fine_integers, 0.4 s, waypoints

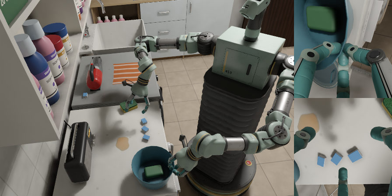R 490 -383 112, 42 -11 -90, -90 6 -43, 93, tips 0 -55 147, 47 27 147, -47 27 147. L 651 -11 81, 17 -42 -89, -97 9 -23, 1, tips 0 7 147, 9 -6 147, -7 -3 146. Camera 1115 270 976, -56 -50 -66, -63 78 -5
49042,-38326,11243,-19221,21022,-5455,9337,0,-5462,14702,4736,2735,14673,-4742,2736,14656,65096,-1108,8127,19067,-22041,6605,68,0,726,14656,863,-575,14748,-674,-303,14596

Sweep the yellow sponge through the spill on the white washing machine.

42942,-46967,9744,-16419,23331,-5291,9343,0,-5530,14708,4763,2763,14673,-4755,2817,14657,65118,-1029,8152,19064,-22035,6619,0,0,-2,14296,-426,226,13953,277,128,14050
